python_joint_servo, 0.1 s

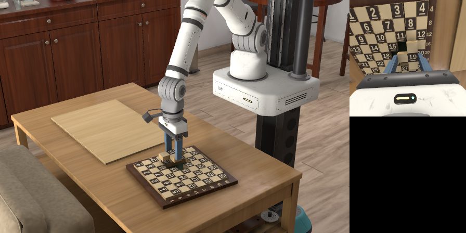R joints -20 45 100 0 35 27, 581 185 60, -1 0 -100, -13 -99 0, 54. Torso joints 562. Base. Camera 1390 1277 835, -54 -72 -43, -80 60 -2
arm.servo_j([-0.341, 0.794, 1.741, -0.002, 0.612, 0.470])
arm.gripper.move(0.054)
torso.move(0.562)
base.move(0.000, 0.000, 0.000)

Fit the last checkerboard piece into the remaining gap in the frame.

arm.servo_j([-0.383, 0.821, 1.709, 0.004, 0.614, 0.514])
arm.gripper.move(0.045)
